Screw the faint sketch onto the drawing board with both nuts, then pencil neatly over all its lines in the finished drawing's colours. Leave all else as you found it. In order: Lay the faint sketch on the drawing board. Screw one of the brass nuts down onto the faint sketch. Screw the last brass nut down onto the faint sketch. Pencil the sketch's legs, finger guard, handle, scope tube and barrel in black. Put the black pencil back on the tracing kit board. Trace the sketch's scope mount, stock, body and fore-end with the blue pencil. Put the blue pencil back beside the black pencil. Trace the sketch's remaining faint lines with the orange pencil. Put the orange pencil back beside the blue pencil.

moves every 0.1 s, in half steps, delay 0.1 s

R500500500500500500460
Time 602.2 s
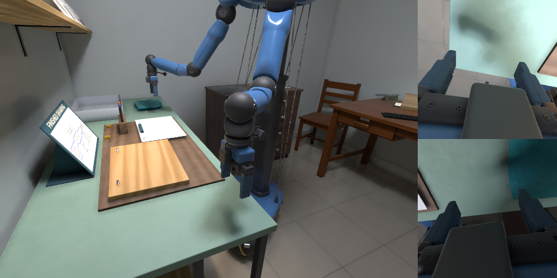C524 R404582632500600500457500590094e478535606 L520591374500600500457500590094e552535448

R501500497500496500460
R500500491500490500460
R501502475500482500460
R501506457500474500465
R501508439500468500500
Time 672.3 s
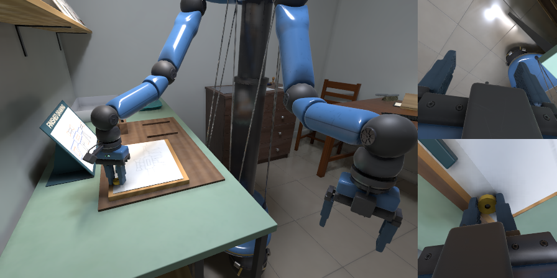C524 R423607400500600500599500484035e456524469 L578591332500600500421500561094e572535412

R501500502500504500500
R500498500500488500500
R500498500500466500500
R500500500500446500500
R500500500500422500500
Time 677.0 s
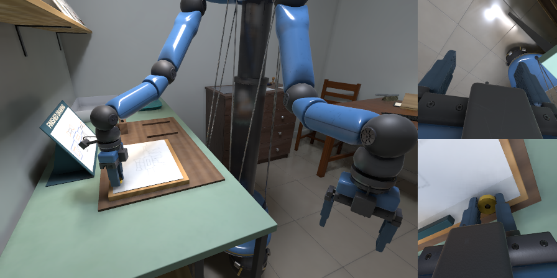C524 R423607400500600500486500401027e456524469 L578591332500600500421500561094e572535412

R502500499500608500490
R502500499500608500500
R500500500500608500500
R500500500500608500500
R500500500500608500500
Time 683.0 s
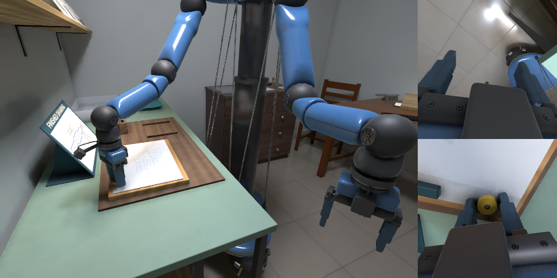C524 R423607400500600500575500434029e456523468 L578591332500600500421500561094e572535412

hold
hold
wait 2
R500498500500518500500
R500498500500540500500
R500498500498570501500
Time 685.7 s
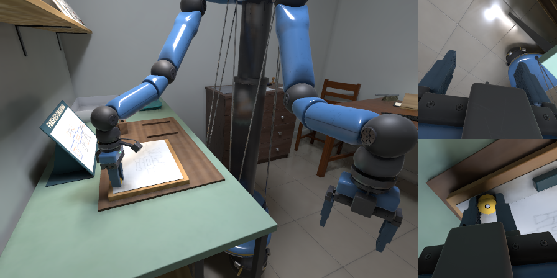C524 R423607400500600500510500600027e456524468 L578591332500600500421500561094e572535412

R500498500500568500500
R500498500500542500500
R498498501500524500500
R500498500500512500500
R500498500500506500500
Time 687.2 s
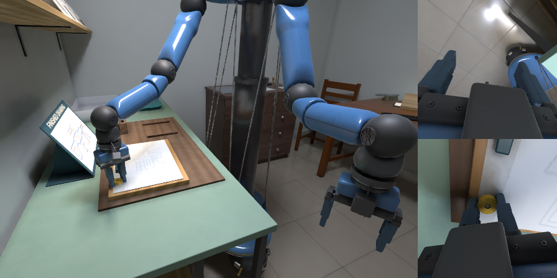C524 R423607400500600500573500569029e456523468 L578591332500600500421500561094e572535412

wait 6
R498500501500502500510
hold
hold
hold
R500500500
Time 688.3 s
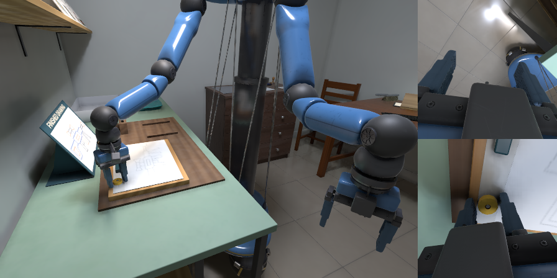C524 R423607400500600500573500568039e456523468 L578591332500600500421500561094e572535412

hold
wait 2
R501490502e501494502 L500490500e500490500
R501474502e501478502 L500474500e500474500
R500458500e501464502 L500458500e500462500
R501450502e502464504 L501448502e500458500
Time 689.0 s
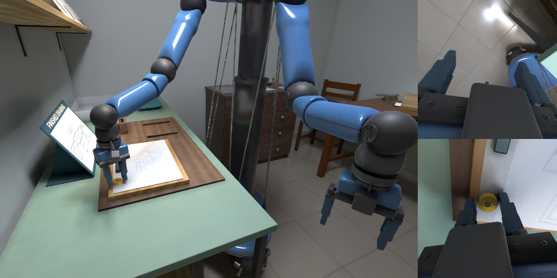C524 R423603400500600500574500568039e456519468 L577587332500600500421500561094e572531412

R501450502e503464505 L501450502e500460500
R500458500e501462502 L501458502e500460500
R500464500e500460500 L500462500e500460500
R500466500e500460500 L500466500e500460500
R500474500e498456496 L500474500e500460500
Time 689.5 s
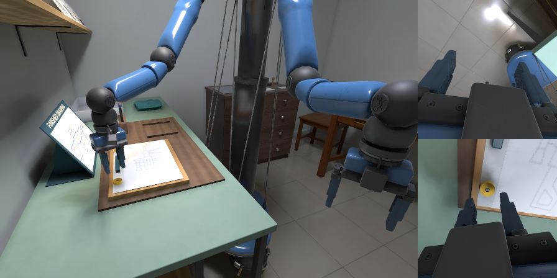C524 R423591400500600500574500568039e456508469 L578574332500600500421500561094e572520412

R501488502e498472496 Le500476500
R500496500
hold
hold
hold
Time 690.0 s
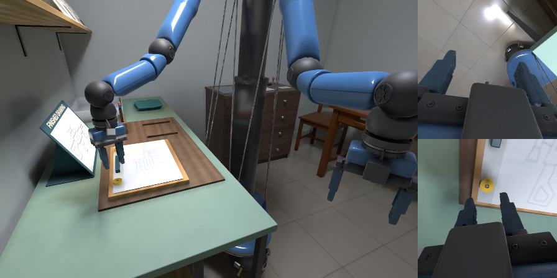C524 R423589400500600500574500568039e456505468 L578572332500600500421500561094e572517412

R497494513500494500491
R491488527500486500500
R485486546500478500500
R482482561500470500500
R478480572500466500500
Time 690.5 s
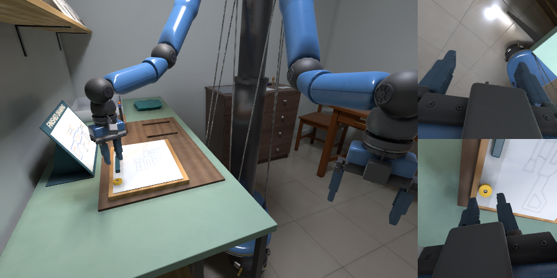C524 R421586407500600500564500577030e458513478 L578572332500600500421500561094e572517412

R475480578500464500500
R472482582500462500500
R473484583500462500500
R473484583502464499500
R472484586502464499500
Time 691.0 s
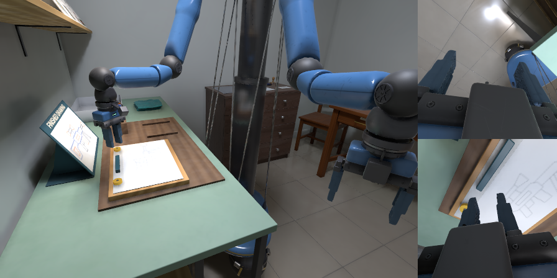C524 R414581429500600500534500594030e461523495 L578572332500600500421500561094e572517412

R473486588502464499500
R471486589500464500500
R471486589501464502500
R471488589503464501500
R472488591502464499500
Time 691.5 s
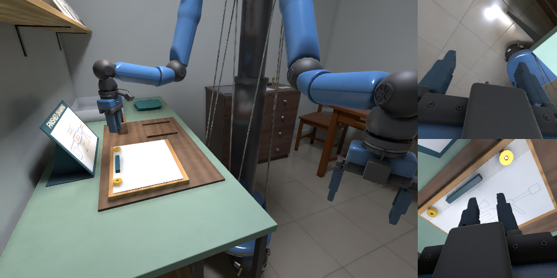C524 R405577455500600500497500600030e464527508 L578572332500600500421500561094e572517412

R470488591500464500500
R470490591500464500500
R470492591501464502500
R469492590503464501500
R471492589502462499500
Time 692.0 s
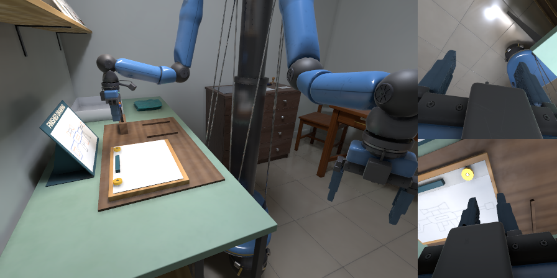C524 R398574478500600500467500594030e467529517 L578572332500600500421500561094e572517412

R472492586500462500500
R471494584501464502500
R473496583503464501500
R475496580502464499500
R475498575500464500500
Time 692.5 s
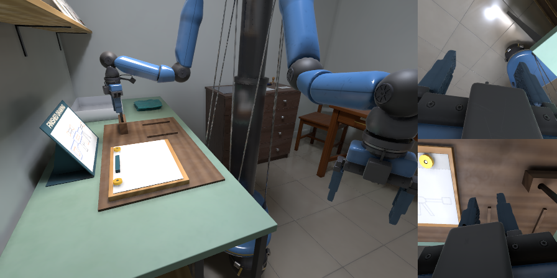C524 R391573501500600500437500577030e466529521 L578572332500600500421500561094e572517412

R475498571501464502500
R477498565501462502500
R481500559500462500500
R482500554500464500500
R486502547503464501500
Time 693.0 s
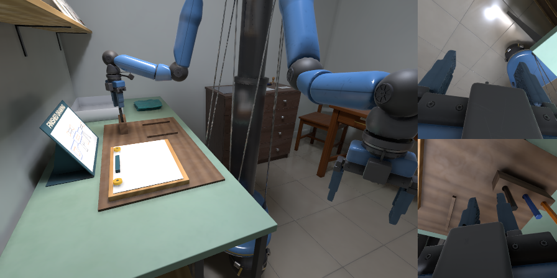C524 R385573520500600499414501551030e463528525 L578572332500600500421500561094e572517412

R488502538503464501500
R490502530500466500500
R494502519500470500500
R496502511501474502500
R498500505501482502500
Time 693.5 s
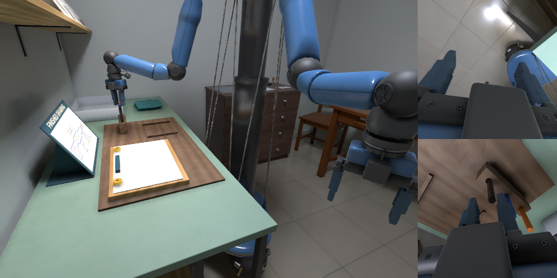C524 R382573528500600500402500519030e461528526 L578572332500600500421500561094e572517412

R499500503500490500500
R500500500500494500500
R500500500500496500500
hold
hold
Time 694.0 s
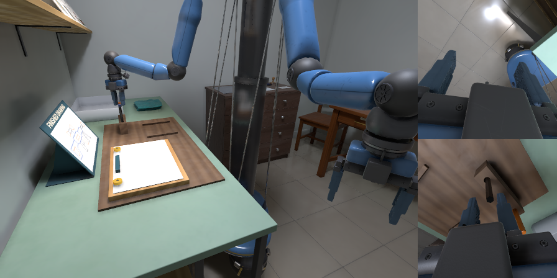C524 R382574528500600500401500513030e461528526 L578572332500600500421500561094e572517412

R499514503498500496500
R497532504495500496500
R496552502
R498566501
R501568502
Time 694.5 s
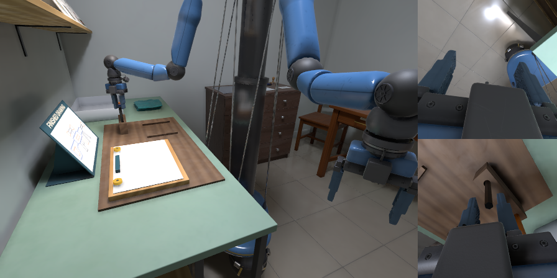C524 R381582529502600498401502513030e460528527 L578572332500600500421500561094e572517412

R503562501500500500500
R500546500
R500530500
R500514500
hold
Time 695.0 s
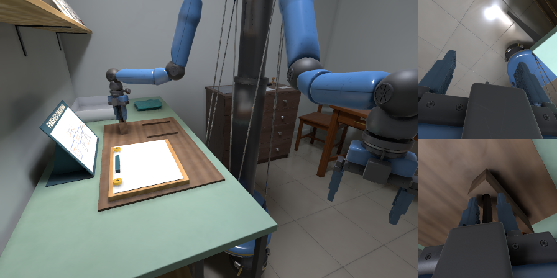C524 R381595529502600498401503513030e460528527 L578572332500600500421500561094e572517412

hold
R500498500500500500470
hold
hold
hold
R501500502
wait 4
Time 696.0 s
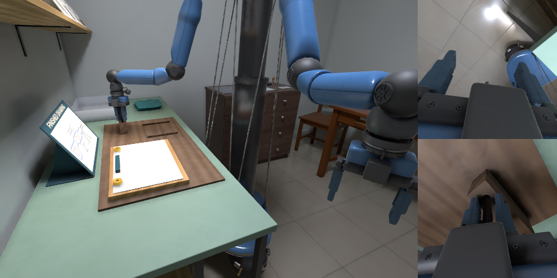C524 R381595529502600498401502513012e460528527 L578572332500600500421500561094e572517412

hold
hold
hold
R500480500
R500458500
R500434500
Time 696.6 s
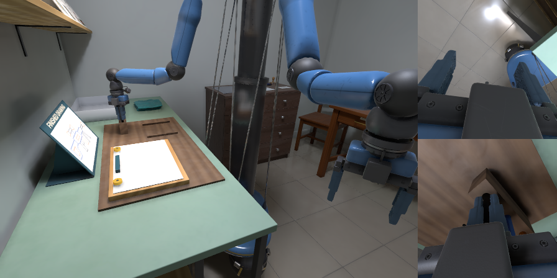C524 R381591529502600498401502513011e460528527 L578572332500600500421500561094e572517412

R500422500
R501430497499502498500
R505450493497504495500
R516476478493510490500
R529498460488516486500
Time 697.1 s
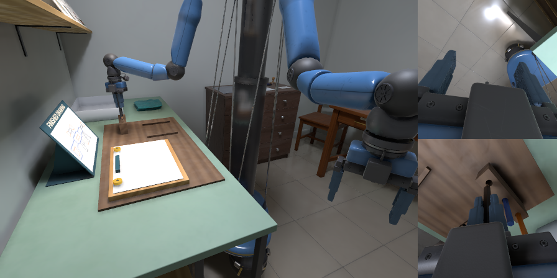C524 R383576527505600495402506517011e459528527 L578572332500600500421500561094e572517412

R543514442485522483500
R552524431483524480500
R556526429484524477500
R554524430486524476500
R553522433486524476500
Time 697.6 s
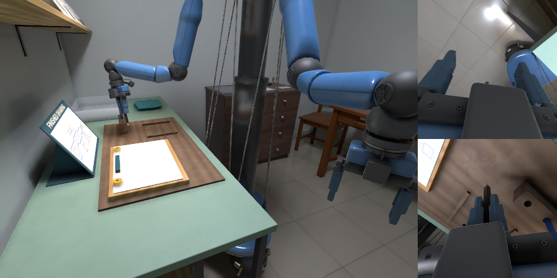C524 R396582509521595479411528536011e464529525 L578572332500600500421500561094e572517412

R552520435485524474500
R550514439486524473500
R548510440488524472500
R549508442488522472500
R547504447490520471500
